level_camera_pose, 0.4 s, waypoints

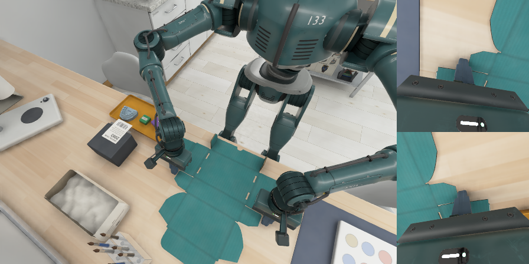R -115 633 257, -10 98 -16, -87 0 50, 0. L 171 633 92, -9 98 -17, -87 0 49, 0. Base. Camera 646, -4 83 55, 100 5 0
R471658314490598484413500550000 L543658273491598483413500549000 B500500500

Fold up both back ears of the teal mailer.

R473655313490598483413500550000 L541655274491598483413500550000
